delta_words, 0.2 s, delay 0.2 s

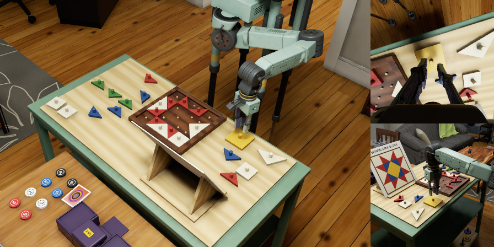R 251 1131 1180, 0 100 0, 51 0 -86, 24. Base. Camera 2038, 2 69 72, 100 -3 0

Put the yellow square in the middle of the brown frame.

R left 3 down 22 away 2 B500500500
